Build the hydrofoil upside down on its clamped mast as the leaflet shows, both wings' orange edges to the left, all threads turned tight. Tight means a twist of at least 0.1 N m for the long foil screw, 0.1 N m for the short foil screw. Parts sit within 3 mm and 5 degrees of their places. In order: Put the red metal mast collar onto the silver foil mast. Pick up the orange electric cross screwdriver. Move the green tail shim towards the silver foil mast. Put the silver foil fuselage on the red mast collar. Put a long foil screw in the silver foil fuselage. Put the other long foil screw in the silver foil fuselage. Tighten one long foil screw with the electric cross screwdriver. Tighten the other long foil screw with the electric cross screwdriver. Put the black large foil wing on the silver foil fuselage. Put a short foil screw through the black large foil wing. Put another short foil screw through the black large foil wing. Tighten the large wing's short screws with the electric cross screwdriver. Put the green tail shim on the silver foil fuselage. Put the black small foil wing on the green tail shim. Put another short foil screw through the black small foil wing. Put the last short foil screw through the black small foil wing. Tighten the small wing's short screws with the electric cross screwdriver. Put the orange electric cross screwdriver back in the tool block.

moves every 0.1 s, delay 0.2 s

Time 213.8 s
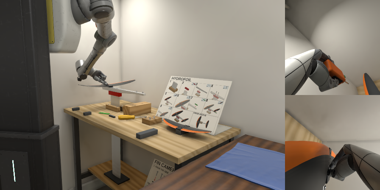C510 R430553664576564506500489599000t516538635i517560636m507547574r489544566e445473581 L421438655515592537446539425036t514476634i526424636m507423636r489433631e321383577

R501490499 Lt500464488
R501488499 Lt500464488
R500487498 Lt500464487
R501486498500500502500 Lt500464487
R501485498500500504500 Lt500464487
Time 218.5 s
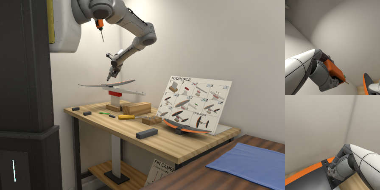C510 R435544666450587503507501600000t516538635i518559636m507547574r489544566e504472567 L421438655515592537446539425036t514476634i526424636m507423636r488433630e321382577

R499500496500516500500 Lt499464488
R499500496500518500500 Lt499464487
R499499497500519500500e491517499 Lt499464487
R499499497500519499500 Lt499464487
R498499497501519499500 Lt499464488
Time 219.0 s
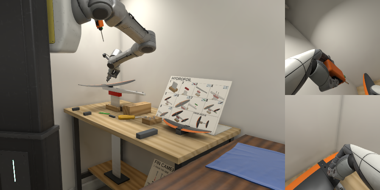C510 R435545665453587517537501593000t516538635i518559636m507547574r489544566e503484562 L421438655515592537446539425036t514476634i526424636m507423636r488433630e321382577

R498500496501519500500 Lt499464488
R499500496500519500500 Lt499464487
R499499496500519500500 Lt499464487
R498499496500519499500t500504499e481508507 Lt499464488
R498499497500519499500t500503499e479506509 Lt499464488
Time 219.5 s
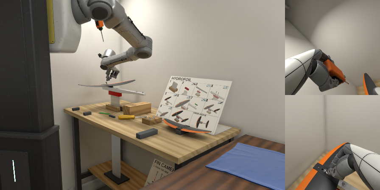C510 R436545664461586532565501576000t517541634i518556635m507547574r489544566e498491562 L421438655515592537446539425036t514476634i526424636m507423636r488433630e321382577

R498499498500515499500t500502500i499500501m500500506r500499506 Lt499464487
R499500498500508499500t501504500i500499501 Lt499464487
Lt499464488
R500499499i501495499m500500501r500501500 Lt499464488
R500498499500500500500t501505498i501494498m500500497r500500497 Lt499464487
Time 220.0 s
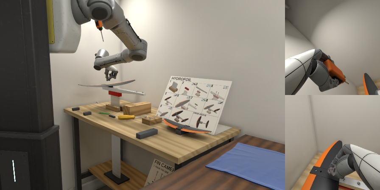C510 R435545664470587540579500561000t517543635i518557636m507547580r489543571e492493564 L421438655515592537446539425036t514476634i526424636m507423636r488433630e321383577

Ri501494498 Lt499464487
R500499498m500500496r500500497 Lt499464488
R500496498m500500497r500501497 Lt499464488
R499486497500499499500 Lt499464488
R497479492500497498500 Lt499464487
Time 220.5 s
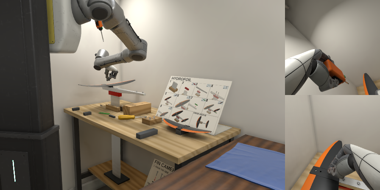C510 R436545664470587539579500561000t517543634i518555636m507547576r489544568e492493564 L421438655515592537446539425036t514476634i526424636m507423636r488433630e321383577

R494483480499492495500i500496499m500500499r500500499 Lt499464487
R490491470498488492500e513492497 Lt499464487
R488497464498486490500t501504499e514492496 Lt499464488
R486498462498485490500e513493496 Lt499464488
R486500461498484490500e512494496 Lt499464487
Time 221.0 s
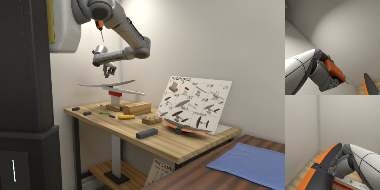C510 R432538653473590534569493572000t517543634i518556636m507547574r489544565e498489563 L421438655515592537446539425036t514476634i526424636m507423636r488433630e321383577

R486499461498484490500e511494496 Lt499464487
R486499461499484490500e509494497 Lt499464488
R486501462499484490500e507495497 Lt499464488
R487505464500484490500e505498497 Lt499464487r500501500
R488511467501484490500t501504498i501497499e503501497 Lt499464487
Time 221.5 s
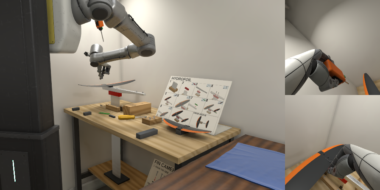C510 R426539634482595527545484588000t517543634i518555636m507547574r489544565e504487561 L421438655515592537446539425036t514476634i526424636m507423636r488433630e321383576

R490521472503484490500e501506496 Lt499464488
R491528477503484490500e500509495 Lt499464488r501500500
R492533480503484491500e499512494 Lt499464487
R493534481504485491500e499513493 Lt499464487
R494533482504486492500e499512494 Lt499464488r500501500
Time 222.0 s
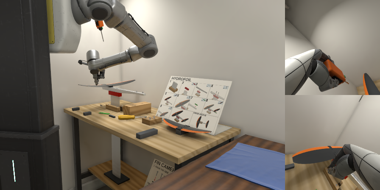C510 R422550621492596527515474595000t517543634i519555636m507547574r489544565e505490558 L421438655515592537446539425036t514476634i526424636m507423636r489433631e321383577

R494529483503487493500e498510495 Lt499464488
R496523487502490495500e498508496 Lt499464488
R497515491502493496500 Lt499464487r500499500
Lt499464487
Lt499464488
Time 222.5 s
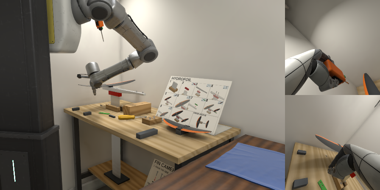C510 R420564614497595532493468595000t517543634i519555636m507547574r489544565e504495555 L421438655515592537446539425036t514476634i526424636m507423636r489433631e321383577

R500499499 Lt499464488r500502500
Lt499464488
Lt499464488r500501500
Lt499464487r500497500
R500499500t501503499 Lt499464487
Lt499464488r501500500
Lt499464488r500504499
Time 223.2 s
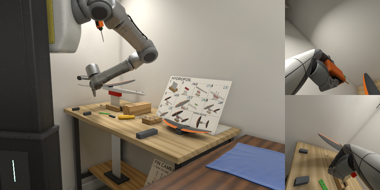C510 R420564614497595532492468594000t517543634i519555636m507547574r489544565e504495555 L421438655515592537446539425036t514476634i526424636m507423636r488432631e321383577

Lt499464488
Lt499464488r500501500
Ri500498499 Lt499464487r500499500
Rt501504499i499508502m500500502 Lt499464487r500498501
Rt503515496i500540503m499499522r500497510 Lt499464488r500499500
Rt505526492i504572491m497531556r498507543 Lt499464488r500501500
Rt506532488i515584467m498589551r493553563 Lt499464488
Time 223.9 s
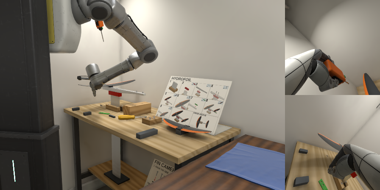C510 R420564614497595532492468594000t518548633i517570639m507545581r489543568e504495555 L421438655515592537446539425036t514476634i526424636m507423636r488433631e321383577

Rt506528487i516557466m498618506r486610528 Lt499464488
Ri511525478m502587472r489604488 Lt499464488r500498500
Rt502509495i508511488 Lt499464488
Rt501504497i506509489r499516484 Lt499464488r501500500
Rt501503498i506508488m502510486r499504495 Lt498464488r501503499
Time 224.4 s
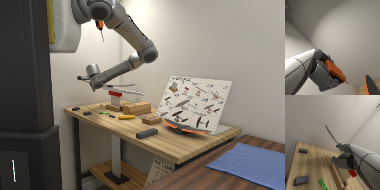C510 R420565614497595531492469595057t526585618i533653607m505662615r476656606e504495555 L421438655515592537446539425036t514476634i526424636m507423636r488432631e321383577

Ri505508488m502511485 Lt498464488
R498500500t500502500i505507489m502511485e500502502 L498503498t498464488r500501500e502506502
R498506501i505507490m501510485e500509502 L498510498t499464487e502514502
R498513501e500517502 L498518498t499464487e502521502
R499520501i501503495m501507489e499523500 L499523499t499464488r500499500e502525503
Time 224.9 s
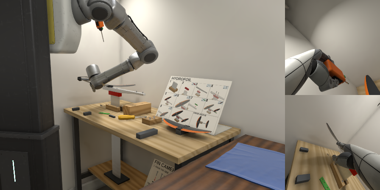C510 R420567613497595530493470595059t526588616i539659599m506667609r475660601e504496555 L421439655515592537446539425036t514476634i526424636m507423636r489433631e321383577

R499525500i499500500m501506490e499525499 L499525499t498464488e502527504
R500525499i497497506m500499500e499525499 L500524498t498464488e501526504
R500522499i497496507m499497504e499523500 L500521498t498464488m500515495r500502500e502524502
R500520498i498497505e500521500 L499519497t498464488e502523501
R499520498e500521501 L499518498t498464488r500501500e502523501
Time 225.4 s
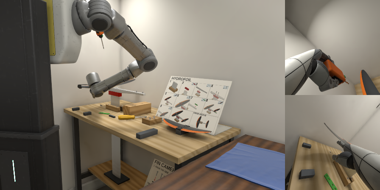C510 R420579614497595532492468594060t526588616i538660598m507669606r475660601e504509555 L421453655515592537446539425036t514476634i526424636m507423636r488433631e321397578

R499521499m500502497e500522501 L499519498t498464488r500497500e502523502
R499520500e500521501 L499519499t499464487e503523501
R500520499m500503496e500521501 L499520498t499464488r500501500e502523501
R500520499e500521500 L500520498t499464488r500505499e502523501
R500520499m500502497e500521500 L500518498t499464488e503522501
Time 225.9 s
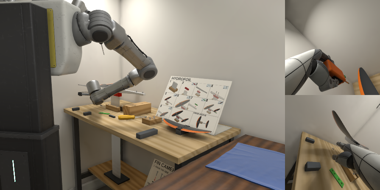C510 R420589614497595532492468594058t526588616i537658600m506667609r475660601e504518555 L421463655515592537446539425036t514476634i526424636m508423636r488431631e321406578

R500515499e501518502 L499513498t499464487r500499500e503519499
R500507499e501510502 L499506498t499464487r500495501e503512499
Lt499464487
Lt499464488r500501500
Lt499465488r501505498
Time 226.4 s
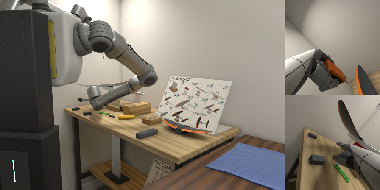C510 R420596614497595532492468594058t526588616i537658600m506667609r475660601e505527555 L421470655515592537446539425036t514476634i526424636m508423636r488431631e321415577

Lt499464488
Lt499464487r500501500
Rt500501499i499500500 Lt499464487
Rt501505496i497499502m500502497r501500501 Lt499464487
Rt503511491i494498503m499501498r503499502 Lt499464487r500498500
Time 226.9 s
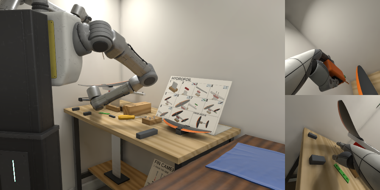C510 R420597614497595532492468594057t526589616i537658601m506667609r475660601e504527555 L421470655515592537446539425036t514476634i526424636m508423636r488434631e322415577

Rt502509492i493498503m499502497r504497504 Lt499464487
Rt503510490m499502497r505498503 Lt499464488r500499500
Rt502507493i498499501m499499500r503498502 Lt499464488r500503499
Lt499464488
Rm500499500 Lt499464487r500502500
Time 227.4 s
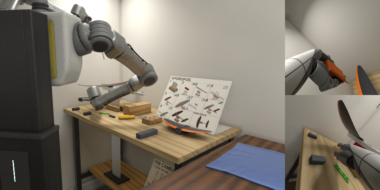C510 R420597614497595532492468594041t530602603i529655604m505664612r481657605e504527555 L421470655515592537446539425036t514476634i526424636m508423636r488433630e321415577

Rm500503495 Lt499464487r500499501
R498501506 Lt499464487r500498501
R496504515 Lt499464487r500497501
R494506523 Lt499464488
R493506525e486499511 Lt499464488r501499500
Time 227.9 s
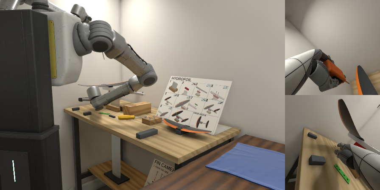C510 R419597616497595532492468594038t530604601i529655605m505662615r481656605e504527556 L421470655515592537446539425036t514476634i526424636m508423636r488433631e321415577

R493505526 Lt499464488r501501499
R494505526m500499500 Lt499464488
R496505525501499500500m500503495 Lt499464487r500502499
R497504524e487500507 Lt499464487r500503499
R498503523502500500500e487500507 Lt499464487m498515494
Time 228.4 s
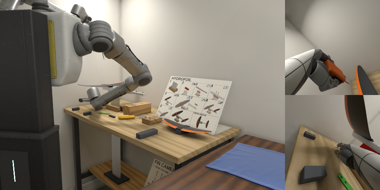C510 R416601631497595532492468594037t530604601i529655605m505660617r481656605e496528561 L421470655515592537446539425036t514476634i526424636m508423636r489433630e321415577

R499503523503500500500e487502506 Lt499464488
R499503524503500500500e487504505 Lt500464487r500501500
R500503526503500501500e486504505 Lt500464488
R500503531503500501500e482504506 Lt500464488
R501503537504500500500e478505506 Lt500464488r500499500
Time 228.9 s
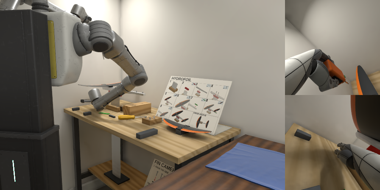C510 R415604644497594535491465593038t530604601i529655605m505662615r481656605e490528564 L421470655515592537446539425036t514476634i526424636m507424635r489433630e321415577

R501502535504500500500e478505506 Lt500464488
R501501528m500499500e482505504 Lt500464488r500501500
R501500516502500501500e488504503 Lt500464488r500502500
Rm500505494 Lt500464488
Rm500507492 Lt500464487r500499500
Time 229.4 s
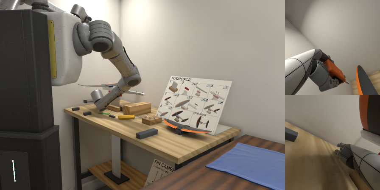C510 R415605660497592538492461592036t530604601i529655605m505659618r481656605e481530566 L421470655515592537446539425036t514476634i526424636m507424635r488434631e321415577

R500498499 Lt500464487r500497501
Lt500464488r500498500
Rm500499500 Lt499464488r500501500
Lt499464488
R500499503m500499500 Lt499464488
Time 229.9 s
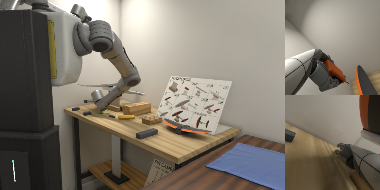C510 R415605660496592539492461592038t530604601i529655605m505663614r481656605e481530566 L421470655515592537446539425036t514476634i526424636m507424635r488433631e321415577

R499499510501500500500m500506493 Lt499464488r500499500
R499499515 Lt499464488r500498500
R498500516 Lt499464488
R498500515501500500500 Lt499464488r501501500
R499499514m500499500 Lt499464488r501503499
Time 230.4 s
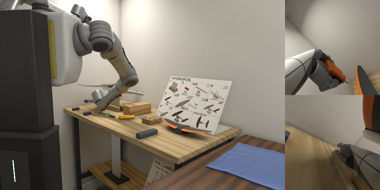C510 R415606665496592540492460591038t530604601i529655605m505663614r481656605e477531567 L421470655515592537446539425036t514476634i526424636m507424635r488433631e321415577

R500498509 Lt499464488r500502500
R500498503m500504495 Lt499464488r500500501
R499499499501500500500 Lt499464487r500499500
Lt499464487r500497501
Lt499464488
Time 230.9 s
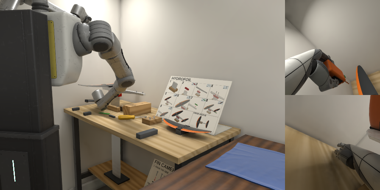C510 R415606670496591541492459591038t530604601i529655605m505662615r481656605e473532568 L421470655515592537446539425036t514476634i526424636m507424635r488433631e321415577

Rm500499500 Lt499464488r500501500
Ri499499501m500501499r501499501 Lt499464488r500500499
Rm501501499r502498502 Lt499464488r500499500
Rm502498502r502498502 Lt499464488r501500500
Ri500499501m502498502r502498502 Lt499464488r500503499
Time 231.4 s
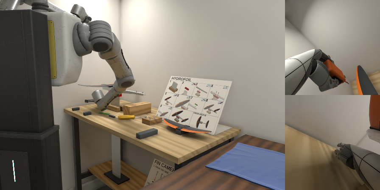C510 R415606670496591541492459591037t530604601i529654605m505662615r482655606e473532568 L421470655515592537446539425036t514476634i526424636m507424635r488433631e321415577

Rm501498502r502498502 Lt499464488r500502499
Rm500499501r502498502 Lt499464487r500501500
Ri500499501m500499501r502498502 Lt499464487
Rm500499501r501498502 Lt499464487
Rr501498502 Lt499464487r500499500
Ri500499501r501498502 Lt499464488
Rr501498502 Lt499464488m500515495
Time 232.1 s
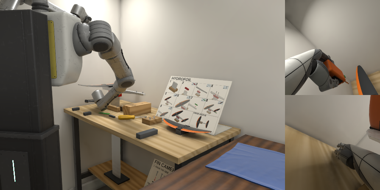C510 R415606670496591541492459591034t530604601i528652607m506657621r486650611e473532568 L421470655515592537446539425036t514476634i526424636m507424635r488433631e321415577

Rr500498502 Lt499464488r500502500
Ri500499501r500498502 Lt499464487
Rr500498502 Lt499464488r500501500
Rr500498502 Lt499464488r500498500
Ri500499501r500498502 Lt499464488r500497500
Rr500498502 Lt499464488r501500500
Rr500498502 Lt499464488r501504499
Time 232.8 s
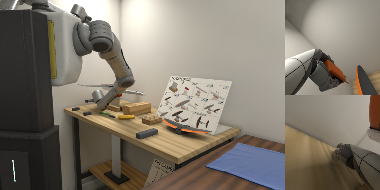C510 R415606670496591541492459591033t530604601i528651609m506656621r486646615e473532568 L421470655515592537446539425036t514476634i526424636m508423636r488432631e321415577

Ri500498503m500497502r500493505 Lt499464488
Ri500496505m500497503r501486509 Lt499464488r500501500
Ri500495505m500495504r501486509 Lt499464487r500499500
Ri499495505m500494504r501487507 Lt500464487
Ri499495505m500497502r500492503 Lt500464488
Ri499495505m500496502r500495501 Lt500464488r500502499
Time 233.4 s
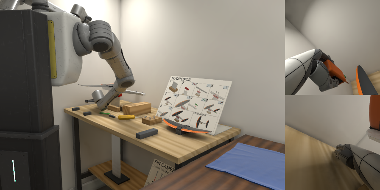C510 R415606670496591541492459591028t530604601i528646614m506651625r487631626e473532568 L421470655515592537446539425036t514476634i526425636m508423636r489433631e321415577

Ri499492506m500495503r500498500 Lt500464488r500503499
Ri499492506m500499500 Lt500464488
Ri499491506m500495502 Lt500464488
Ri500492505m500495502 Lt500464487r500501500
Ri500491505m500494503 Lt500464487
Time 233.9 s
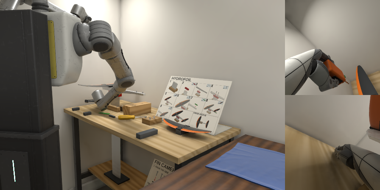C510 R415606670496591541492459591020t530604602i526636623m506646628r487623628e473532568 L421470655515592537446539425036t514476634i526425636m508424636r489434630e321415577

Rm500494502 Lt500464488r500499500
Rm500495502 Lt500464488
Ri500497502m500495501 Lt500464488
Ri500497502m500495501 Lt500464487r500502500
Rm500496501 Lt500464487r500503499
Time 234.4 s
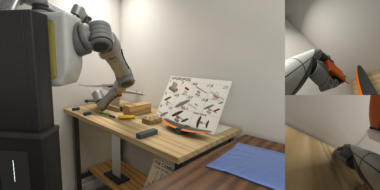C510 R415606670496591541492459591013t530603603i526628627m506636632r487623628e473532568 L421470655515592537446539425036t514476634i526424636m508423636r488433630e321415577

Rm500495501 Lt500464487r500501500
Lt500464487r500499500
Rm500496500 Lt500464488
Rm500495500 Lt500464488
Ri500499500m500495500 Lt500464488r500501500
Ri500494503m500496501 Lt500464487r500502500
Ri500494503m500497502 Lt500464487r500501500
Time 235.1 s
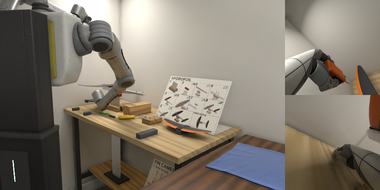C510 R415606670496591541492459591010t530601605i526629628m506627632r487623628e473532568 L421470655515592537446539425036t514476634i526424636m508423636r488433630e321415577

Rm499499503 Lt500464487r500498500
Rm499498503 Lt500464487
Rm500499502 Lt500464487r501500500
Rm500500501 Lt500464488r501503499
R501500499m501500499 Lt500464488
Rm501501498 Lt500464487r500501500
Rm501503497 Lt501464487
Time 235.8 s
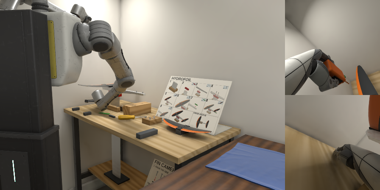C510 R415606670496591541492458591010t530601605i526626629m506629634r487623628e473532568 L421470655515592537446539425036t514476634i526424636m508423636r489434630e321415577

Rm500501497 Lt501464487
Rm499499499 Lt501464487r500499500
Rm499498501 Lt501464487
Rm500498502 Lt501464487r500501500
R500498496 Lt501464487r500502500
R500498491m500498502 Lt501464487
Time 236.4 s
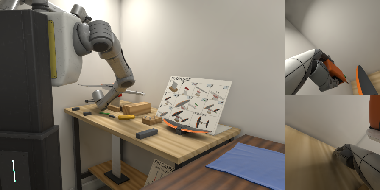C510 R415606670496591541492459591010t530601605i526626629m506629631r487623628e473532568 L421470655515592537446539425036t514476634i526424636m508423636r489433630e321415577

R500499488m500498502e505498500 Lt501464487r500498500
R500499487m500497503 Lt501464487m498515494
R500499487 Lt501464487r500499500
R500499487499500500500m500496501 Lt501464487r500503499
R500499487m500497500 Lt501464488
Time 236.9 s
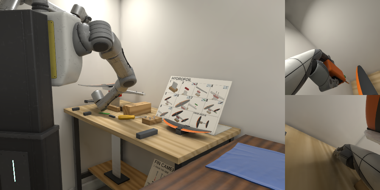C510 R415606666496591541492459591010t530601605i526626629m506628634r487623628e477531567 L421470655515592537446539425036t514476634i526424636m507423636r489433630e321415577

R500499487m500499498 Lt501464488r500501500
R500500486499501500500m500501498 Lt501464488
R499499486498501500500m499501498 Lt501464487
R499498486 Lt501464487r500499500
R499498485498501499500m500500501e504497500 Lt501464487
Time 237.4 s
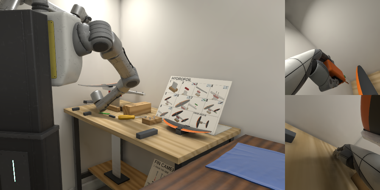C510 R415606659497591540493460591010t530601605i526626629m506628632r487623628e481532565 L421470655515592537446539425036t514476634i526424636m507424635r488434630e321415577

R500498485e504496501 Lt501464488
R499498485498501500500 Lt501464488r501502500
R499498485498501500500m500499501 Lt501464488
R499498485498502500500m500498501 Lt501464487r500501500
R499498485498502500500m501497501 Lt501464487r500498501
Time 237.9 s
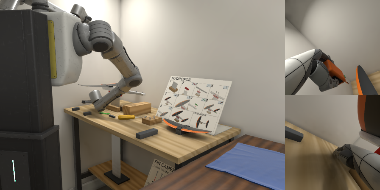C510 R414605652497593538494462592010t530601605i526626629m506629632r487623628e485530565 L421470655515592537446539425036t514476634i526424636m507424635r489434630e321415577

R498498486498501500500m501496501 Lt501464487r500497501
R499498486498501500500 Lt501464488
R499498487498501500500m500496502 Lt501464488r500499500
R499499490m499497502e500498501 Lt501464488
Ri500496502 Lt501464488
